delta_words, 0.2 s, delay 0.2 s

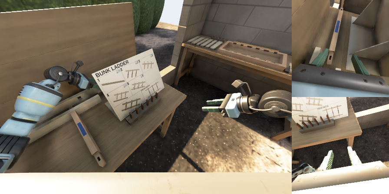R 308 390 292, -50 71 49, 70 1 72, 46. L -301 406 475, 50 71 50, 71 0 -70, 74. Base. Head 0 48. Camera 532, 0 74 67, 100 0 0

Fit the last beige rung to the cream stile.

R right 0 L right 51 down 20 away 67 tipaway 0 B500500500 E500500
